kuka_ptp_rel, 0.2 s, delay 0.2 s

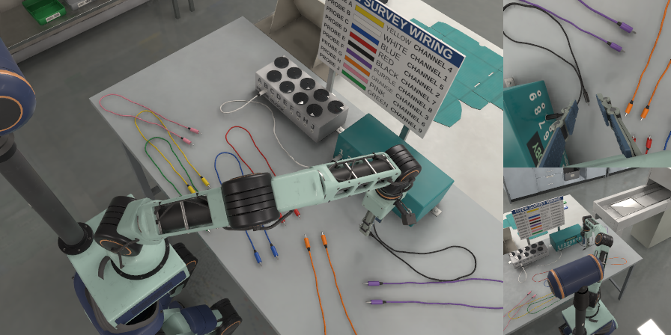R joints 54 50 41 71 -31 69 -107, 549 -316 74, 2 0 -100, -100 -6 -2, 45. Torso joints 319. Base. Camera -9 -526 1134, 33 43 -84, 78 -63 -2

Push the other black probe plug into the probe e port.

PTP_REL {A1 -1.42, A2 1.48, A3 -1.09, A4 0.03, A5 -1.18, A6 -1.04, A7 0.62}
GRIP(17.5)
